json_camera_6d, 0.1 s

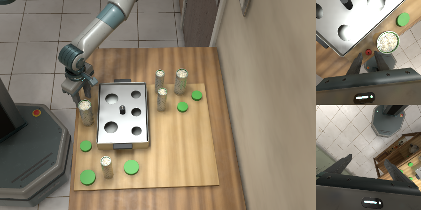R -655 180 956, -4 53 85, 73 -56 39, 128. L -289 -18 1405, -3 54 84, -49 73 -48, 47. Base. Camera 1252, 4 -53 -85
{"right": {"position": [-0.655, 0.180, 0.956], "rotation": [-0.683, -0.633, 0.364, 0.729, -0.563, 0.389], "gripper": 0.128}, "left": {"position": [-0.289, -0.018, 1.405], "rotation": [0.872, 0.427, -0.239, -0.488, 0.729, -0.480], "gripper": 0.047}, "base": [0.000, 0.000, 0.000]}

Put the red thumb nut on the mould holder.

{"right": {"position": [-0.655, 0.180, 0.956], "rotation": [-0.683, -0.634, 0.362, 0.729, -0.563, 0.390], "gripper": 0.128}, "left": {"position": [-0.290, -0.015, 1.409], "rotation": [0.872, 0.427, -0.239, -0.488, 0.729, -0.480], "gripper": 0.047}, "base": [0.000, 0.000, 0.000]}
